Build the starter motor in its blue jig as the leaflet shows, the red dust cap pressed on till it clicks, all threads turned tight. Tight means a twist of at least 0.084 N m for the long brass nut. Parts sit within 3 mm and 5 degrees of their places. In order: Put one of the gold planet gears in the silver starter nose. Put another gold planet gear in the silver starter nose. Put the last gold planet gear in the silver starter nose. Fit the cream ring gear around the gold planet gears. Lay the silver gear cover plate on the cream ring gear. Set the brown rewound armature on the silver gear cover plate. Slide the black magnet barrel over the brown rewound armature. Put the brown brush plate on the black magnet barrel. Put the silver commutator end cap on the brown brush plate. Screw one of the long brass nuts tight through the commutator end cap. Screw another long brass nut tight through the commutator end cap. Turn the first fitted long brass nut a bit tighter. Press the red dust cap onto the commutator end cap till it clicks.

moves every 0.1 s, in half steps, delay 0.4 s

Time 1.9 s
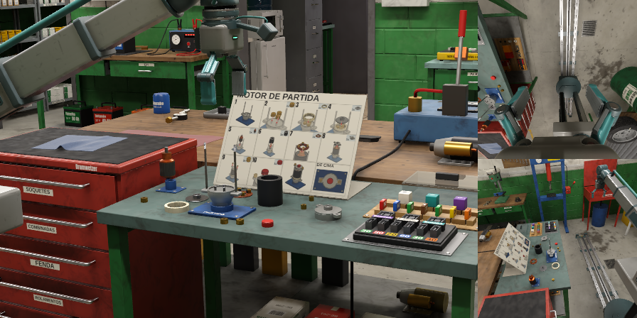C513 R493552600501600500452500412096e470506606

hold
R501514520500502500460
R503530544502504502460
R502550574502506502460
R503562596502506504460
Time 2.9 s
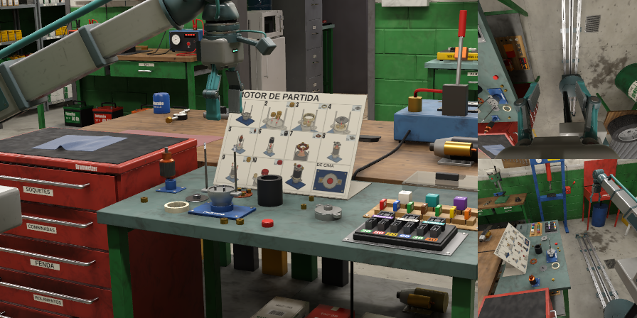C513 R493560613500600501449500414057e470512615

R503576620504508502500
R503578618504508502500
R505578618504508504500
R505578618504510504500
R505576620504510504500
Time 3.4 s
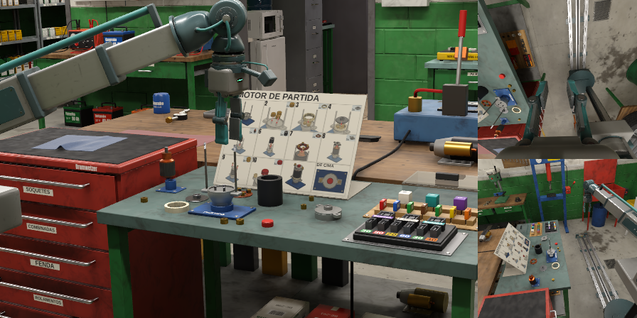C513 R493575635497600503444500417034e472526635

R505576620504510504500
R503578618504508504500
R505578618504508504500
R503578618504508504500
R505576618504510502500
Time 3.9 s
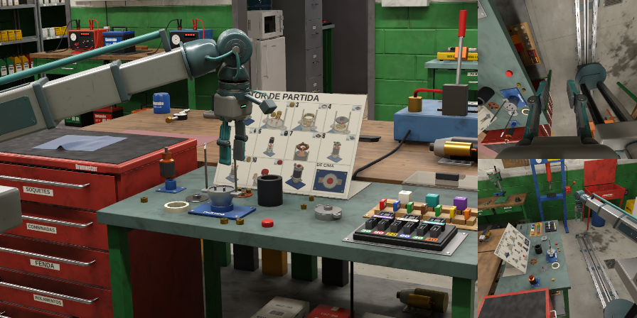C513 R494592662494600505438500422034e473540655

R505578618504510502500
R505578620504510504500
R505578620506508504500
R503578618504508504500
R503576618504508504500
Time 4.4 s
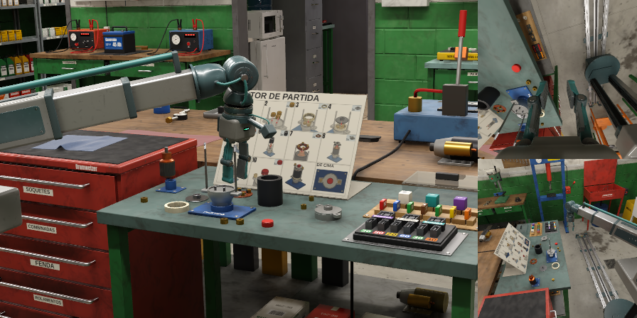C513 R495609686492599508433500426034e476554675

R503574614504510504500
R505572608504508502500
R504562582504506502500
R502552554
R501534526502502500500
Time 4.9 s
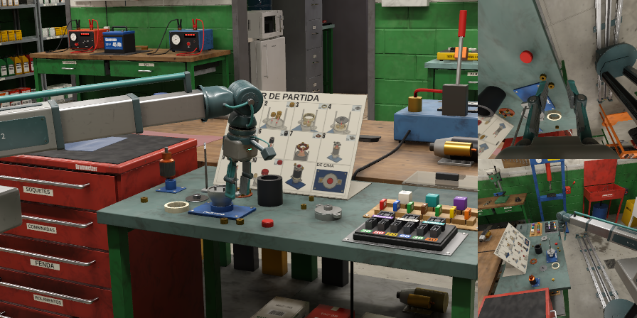C513 R496625711489599511429500430034e478568695

R500518510
hold
hold
hold
R500514494
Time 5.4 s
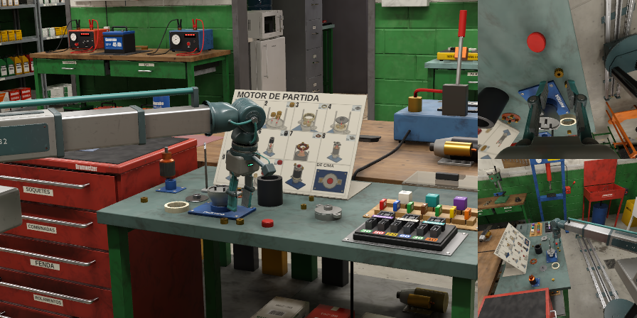C513 R497636725488599513426500433034e480579708

R500528488
R500542488
R500544492
R500532496
hold
R500506500
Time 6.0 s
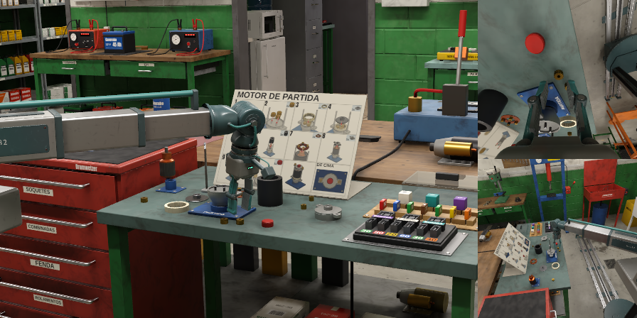C513 R497638724489599513426500433034e480582707

R500502500
R500502500500500502466
R500500500
hold
hold
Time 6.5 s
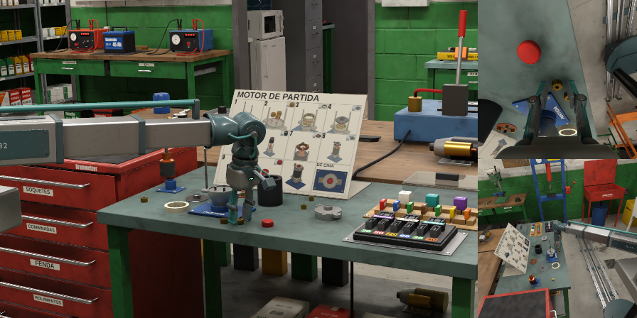C513 R497644723489599513426500433034e480587707

hold
hold
hold
hold
R500488500
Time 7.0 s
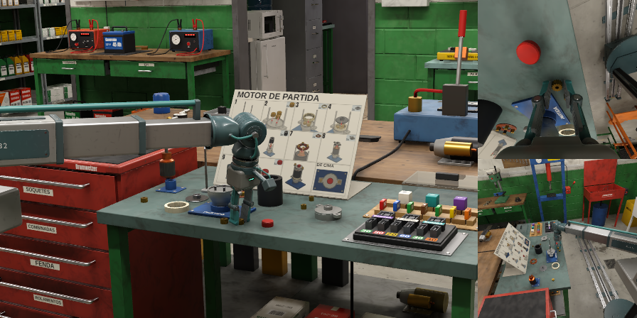C513 R497644723488598513426500433024e481587707

R500466500
R500432500500498500500
R500400500500492500500
R500380500500480500500
R500368500500466500500
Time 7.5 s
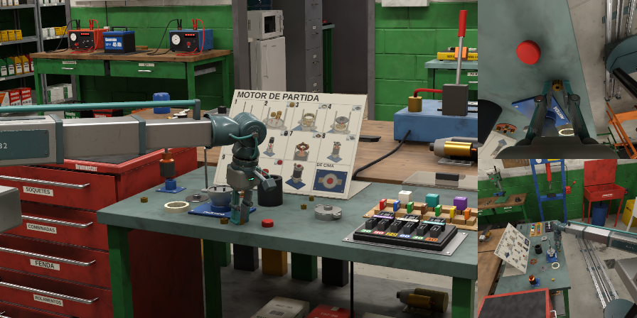C513 R497644723488598513426500433018e481586707

R498364500500456500500
R498364502500452500500
R494378510500450500500
R487396522500450500500
R475426541500450500500
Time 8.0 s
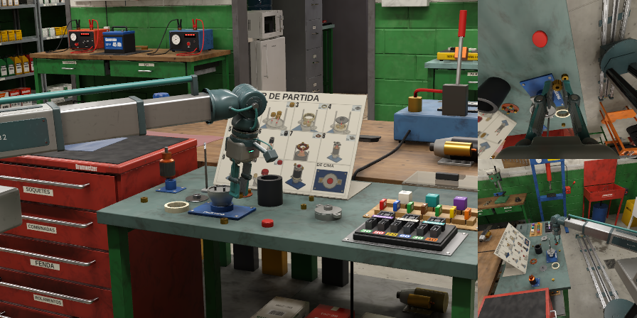C513 R497624723487598512433500426018e481570707

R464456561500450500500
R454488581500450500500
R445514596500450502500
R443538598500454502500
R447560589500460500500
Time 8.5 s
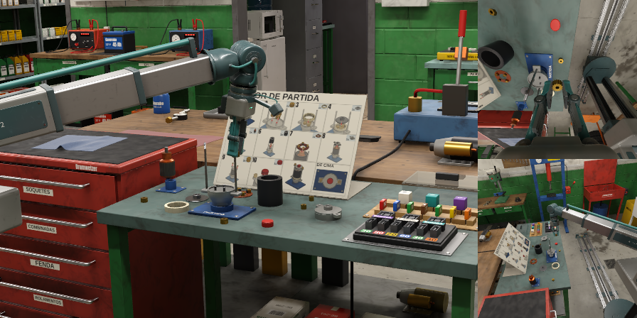C513 R496602725485599507459500409018e481549712

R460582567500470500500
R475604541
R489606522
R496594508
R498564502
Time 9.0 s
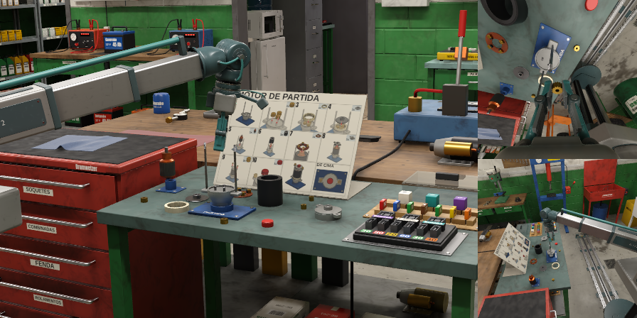C513 R484603744483598500495500400017e473551731

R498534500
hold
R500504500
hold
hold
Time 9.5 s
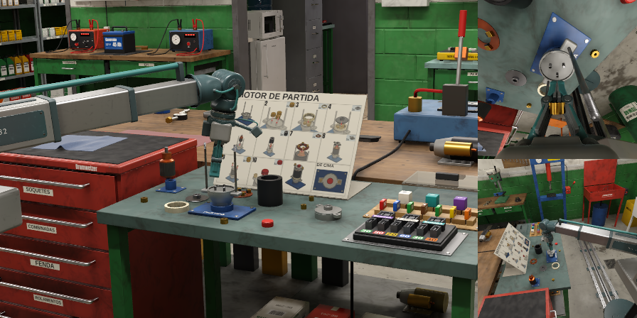C513 R481622750482598499503500400000e470568737

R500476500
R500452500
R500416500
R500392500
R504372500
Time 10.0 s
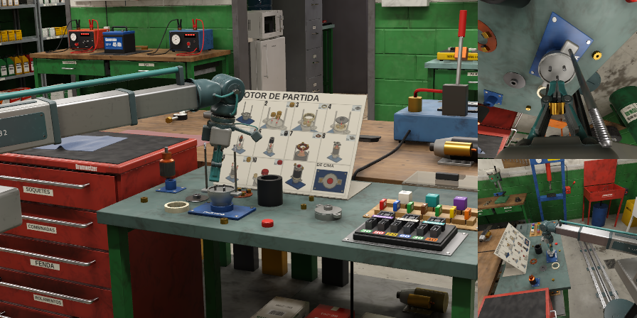C513 R481624750482598499503500400000e470569737

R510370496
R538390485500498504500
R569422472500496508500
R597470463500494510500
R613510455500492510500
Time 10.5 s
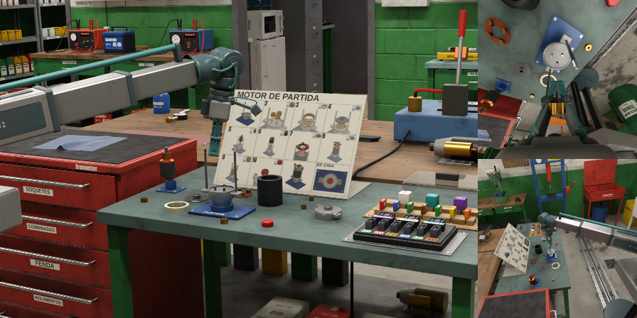C513 R481608750483598499503500400000e470555737

R619538453500492510500
R619552453498492510500
R615560455498494512500
R605564459498494510500
R585568466500496508500
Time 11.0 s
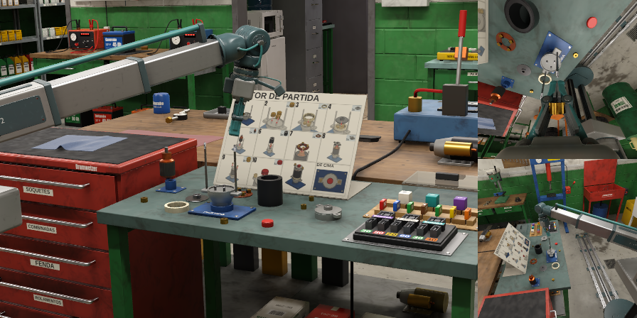C513 R498594743477597499506500400000e486543733

R563566476500496506500
R540566483
R526564489
R516566494
R510566496
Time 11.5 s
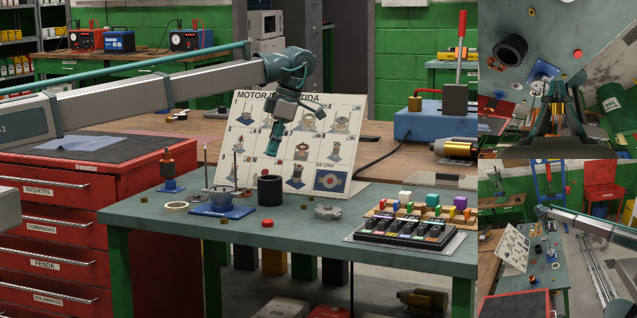C513 R518606735470595497510500401000e512554727

R504568498
R502570498
R500568500
R500568500
R500568500
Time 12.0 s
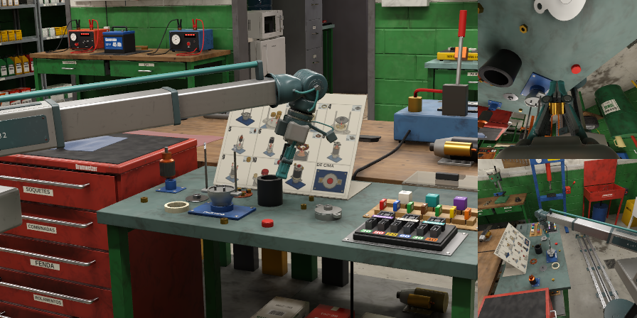C513 R524621733469595496511500401000e519567726

R500568500
R500564500
R500554500
R500536500
R500518500500500500510
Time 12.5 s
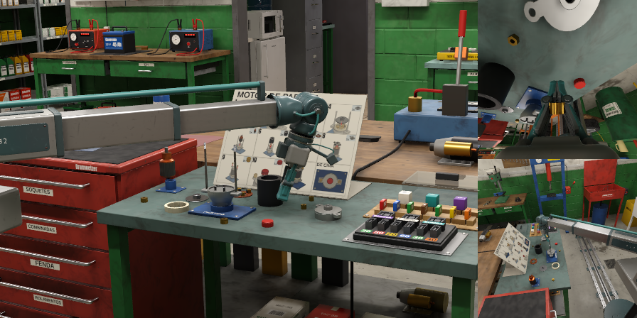C513 R524634733469595496511500401000e519579725

R500506500500500500506
hold
hold
hold
hold
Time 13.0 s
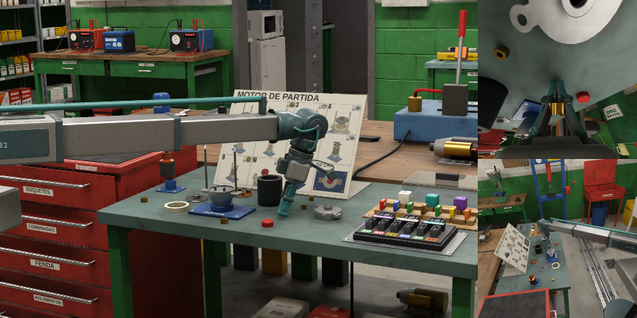C513 R524644733469595496511500401000e519588725

hold
hold
hold
hold
R502482500500500498522
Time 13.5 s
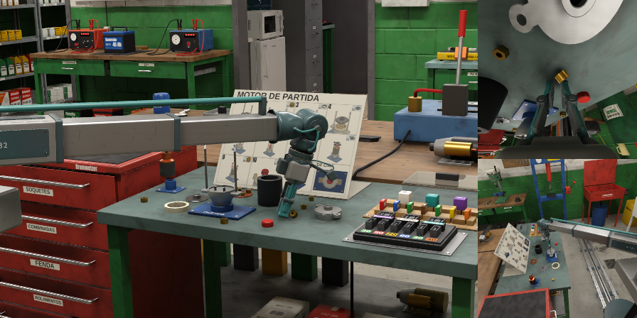C513 R524644733469595496511500401012e519589725

R508464500
R528454503500506488500
R546458505503514478500
R546480505503514476500
R536498505503512480500
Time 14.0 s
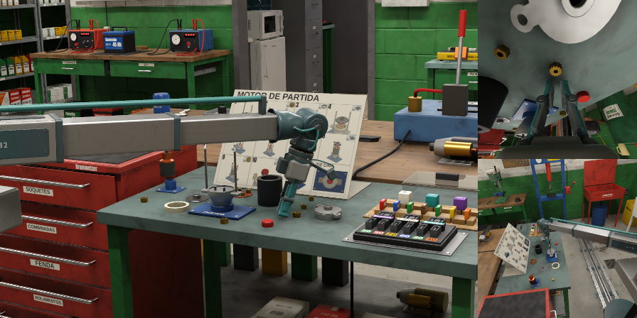C513 R524643733469595496511500401012e519588725

R520506503
hold
R504502500
hold
hold
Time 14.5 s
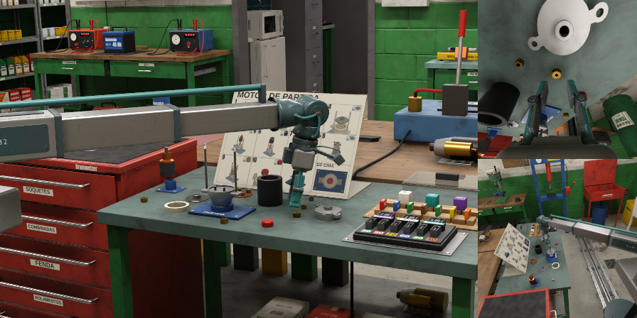C513 R532637734481598499504500400034e519581725

R500512500
R500524502
R500532502
R500532502
R500522500
R500512500
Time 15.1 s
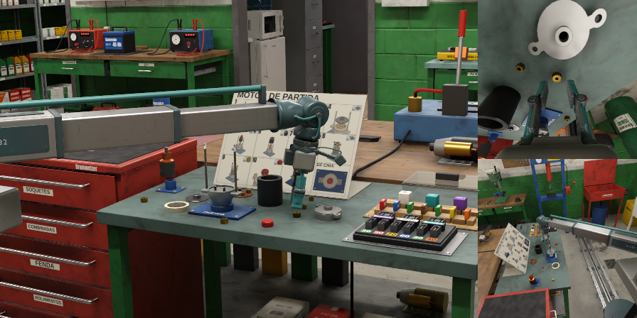C513 R533638734483598500503500400034e519582725

hold
R500500500500500500466
R500500500
hold
hold
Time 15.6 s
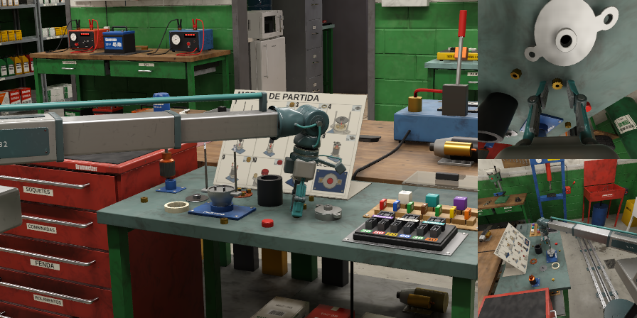C513 R533643734483598500503500400034e519586725

hold
hold
hold
hold
R500496500
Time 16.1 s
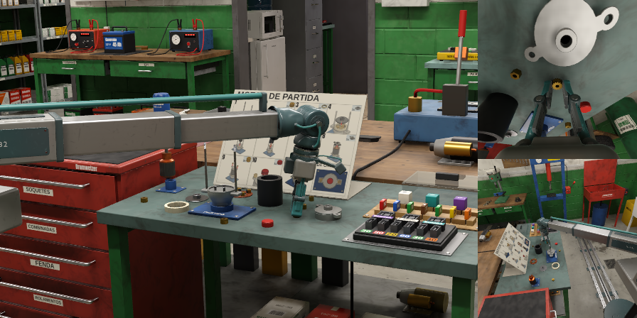C513 R533643734483598500503500400018e519586725

R500476500
R500450500
R500416500
R498390500
R494370502
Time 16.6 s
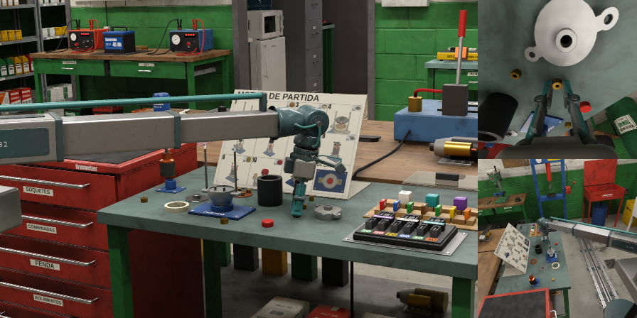C513 R533643734483598500503500400018e519586725

R484364504
R460370511
R435382520
R407404527
R389424535
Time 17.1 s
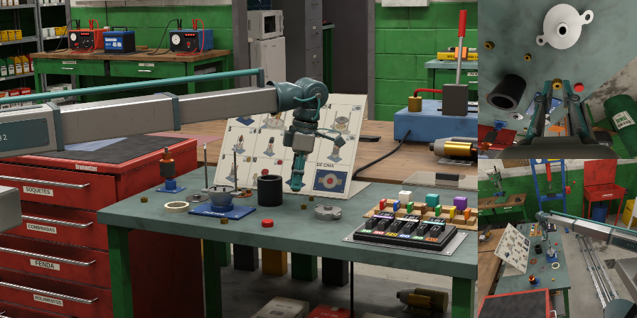C513 R532623734483599500503500400018e519571725

R377438537
R373444538
R371448538
R371454538
R375482536
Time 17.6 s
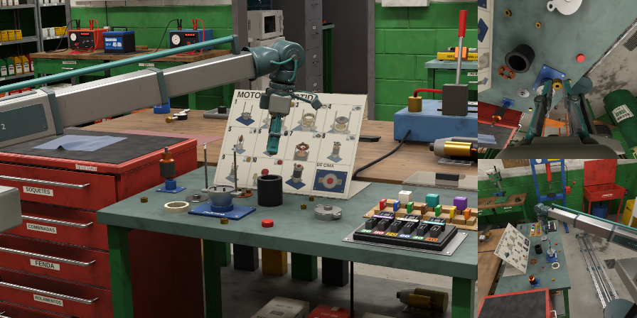C513 R516602739483599500503500400018e506551728

R385518535
R417566524
R452604515
R480626505
R494628504
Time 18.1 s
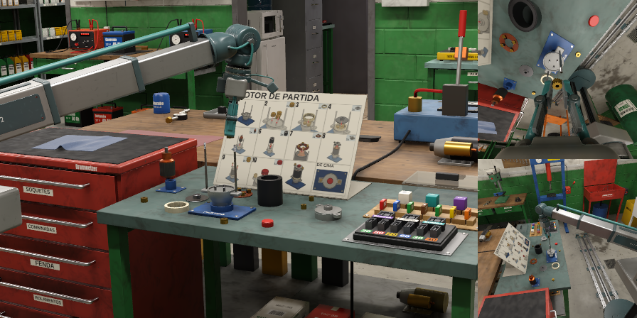C513 R490594747483599500503500400018e481542734

R498608502
R498582500
R500548498
R500522500
hold
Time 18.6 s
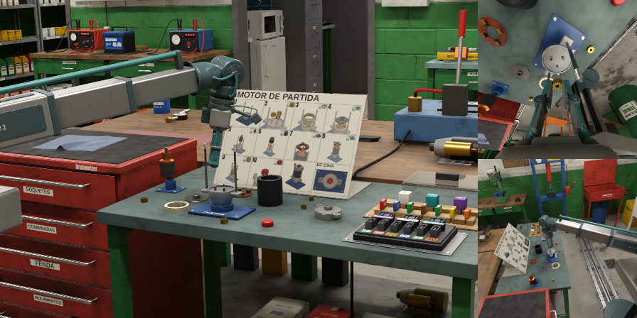C513 R481615750482598500503500400018e470559736

hold
R500500500
hold
R500504500
R500514498
R500522498
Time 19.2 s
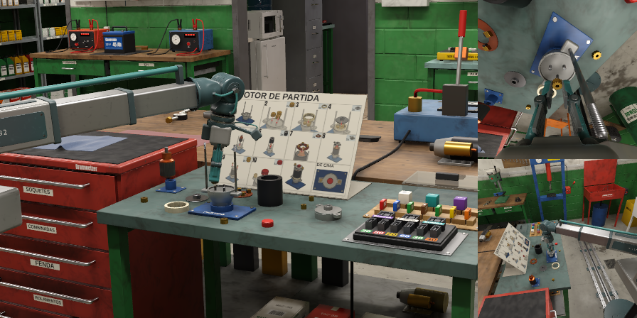C513 R481623750483598500503500400018e470569736

R502528498
R502526500
hold
hold
hold
hold
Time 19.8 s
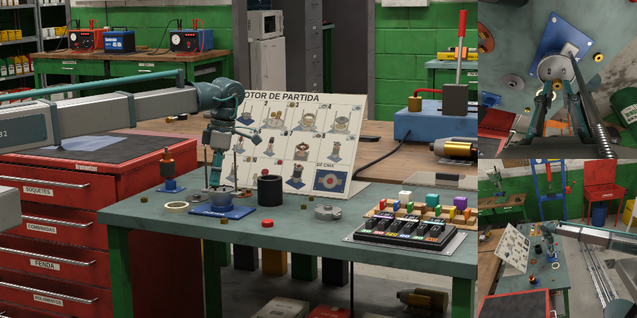C513 R481626749483598500503500400018e470571736

R500502500500500500510
R500502500500500500507
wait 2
R498488500
R500466500
R500436500
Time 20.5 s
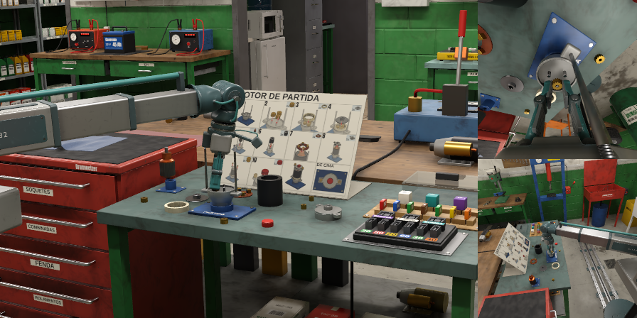C513 R481629749483598500503500400021e470573736

R500406500
R500382500
R500370500
R496366502
R490370506
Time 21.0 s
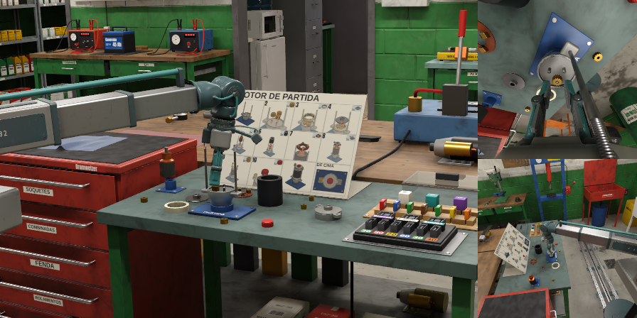C513 R481624749483598500503500400025e470569736

R478396513500494498500
R463438523502482492500
R445488534506472486509
R431534542509464482500
R421564548511460480500
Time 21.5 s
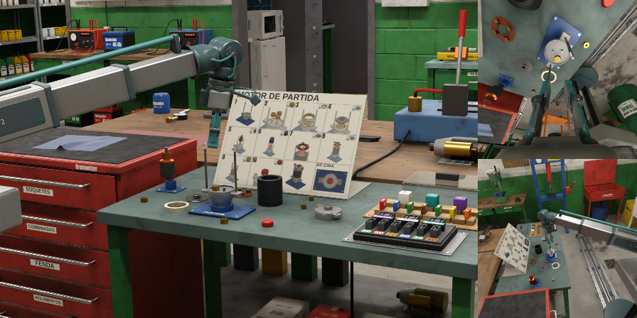C513 R481598750483599500503500400025e470547737

R417580552511458478500
R414586554511458478500
R412588556511458478500
R412588554511458480500
R412588556511458480500
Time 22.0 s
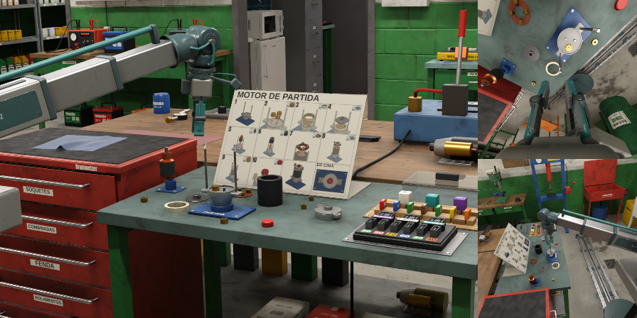C513 R471594755490600501519503402029e455544741

R410588553511458480500
R410588555511458478500
R412586554511458478500
R417582552511460480500
R429576544510466484500
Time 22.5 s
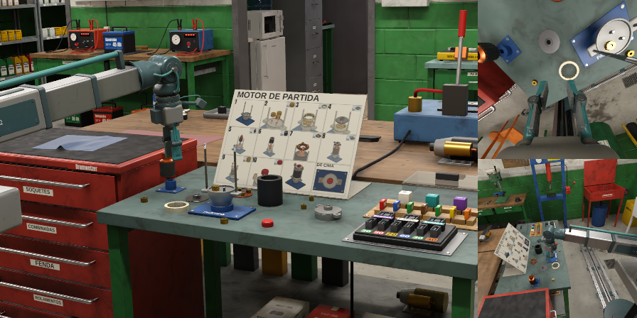C513 R454612767504600508548504413034e431560746

R449564531508476490500
R472546517504486494500
R486526508
hold
hold
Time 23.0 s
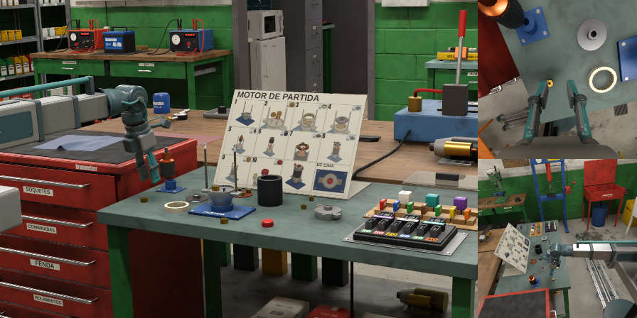C513 R434632779516597518574501433034e410577749

hold
R502512498
R504524498
R504532498
R502530498
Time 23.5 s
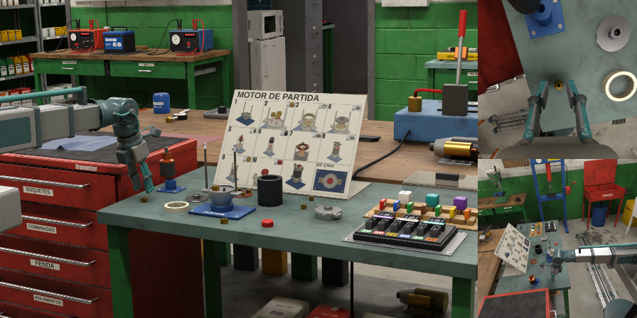C513 R431638781517596521578500437034e405582749

R500520498
hold
hold
hold
R500500500500500500466
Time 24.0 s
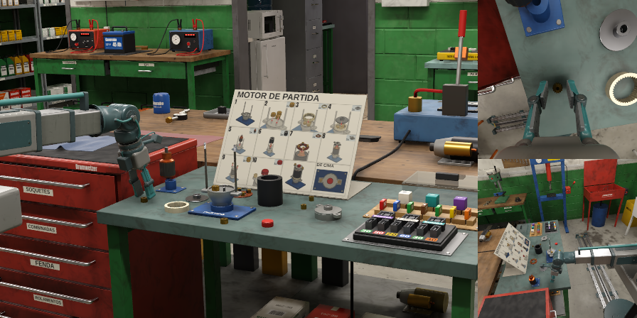C513 R431642781517596521578500437034e406586749

hold
hold
hold
hold
hold
hold
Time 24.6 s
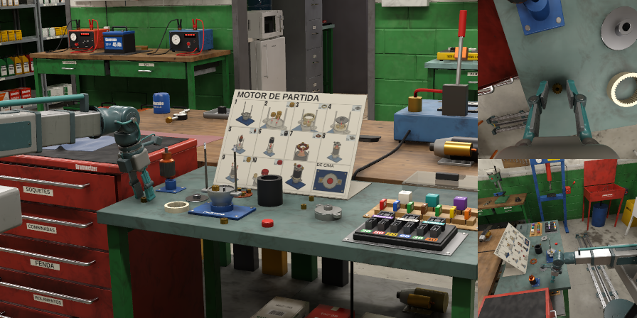C513 R431643781517596521578500437029e406587749

hold
R500488500
R500468500
R504438498
R512410494
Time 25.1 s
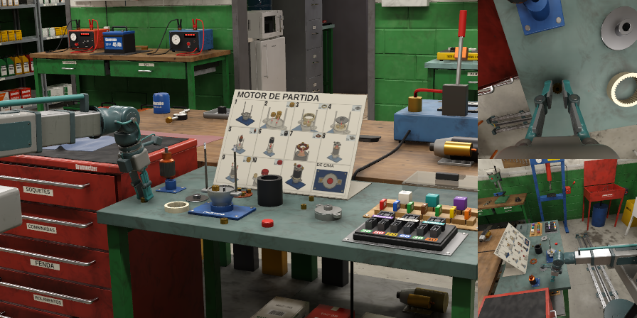C513 R431643781517596521578500437017e406587749

R532396485500498500500
R557398472500494500500
R579406462500492500500
R593414455500492500500
R599418453500492500500
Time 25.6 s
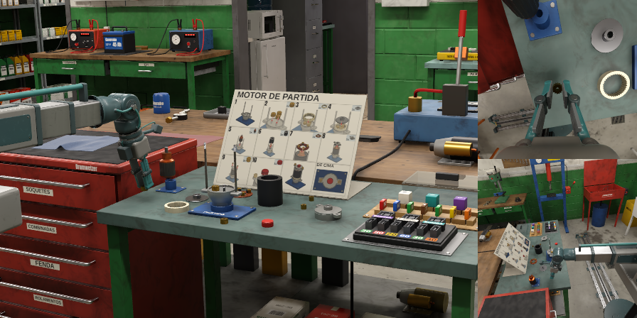C513 R432632780517596521578500437017e406580748

R599418451500492500500
R599420451500490500500
R599420451500490498500
R599418453500490498500
R599418451500492500500
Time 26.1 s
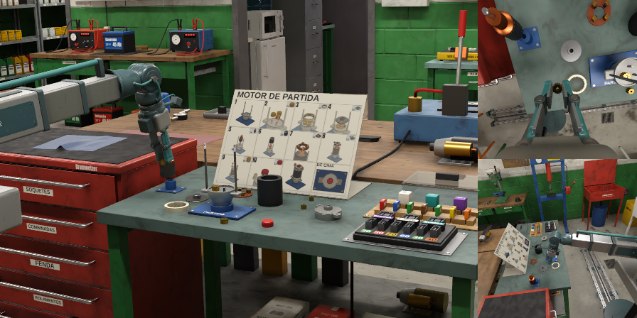C513 R449613772516596522581500441017e421563742

R601422451500492500500
R605430449500490500500
R597464453
R579520460500494498500
R553576473500496500500
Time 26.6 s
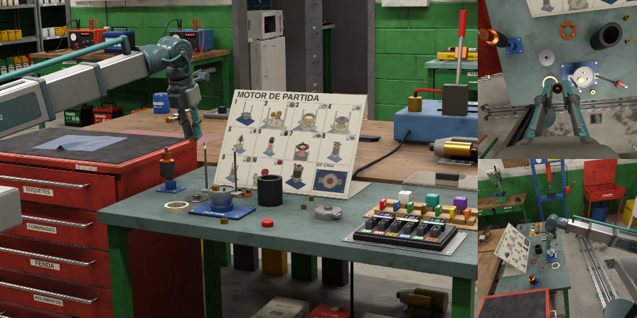C513 R470597762514596524585500447017e440548734

R528614485
R512628494
R504628498
R500612500
R500590500
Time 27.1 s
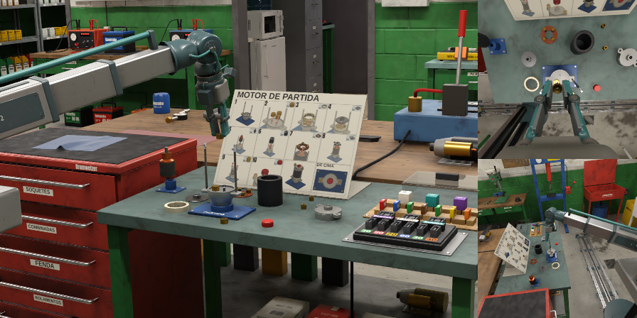C513 R486597754513596524587501451017e457545727

R500560500
R500532500
hold
hold
hold
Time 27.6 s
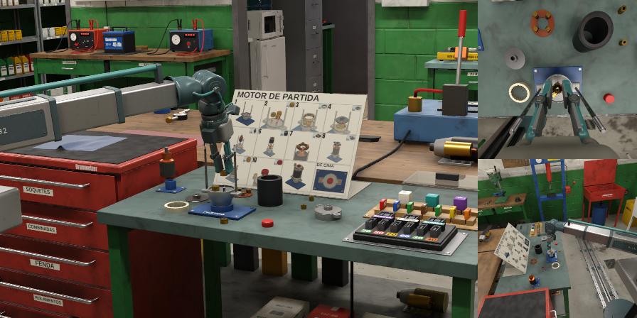C513 R487621753513596524587501452017e459566726

R500508500
R500518500
R500528500
R500530500
R500522500
hold
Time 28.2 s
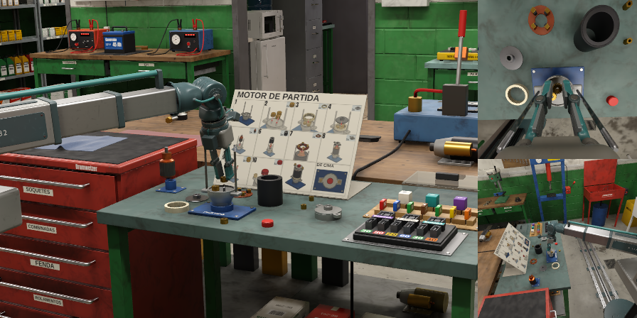C513 R487623753513596524587500452017e459570726

hold
hold
R500502500500500500510
R500502500500500500508
hold
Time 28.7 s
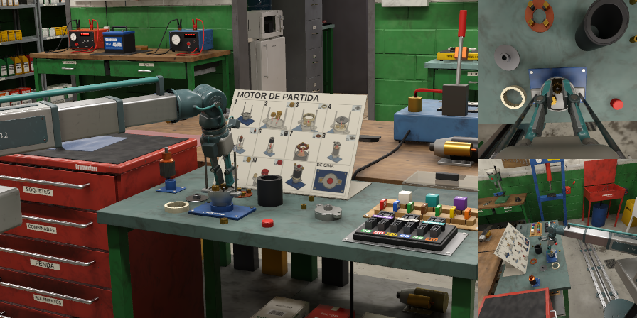C513 R487628753513596524587500452017e459574726

hold
R500488500
R500466500
R500434500
R500404500
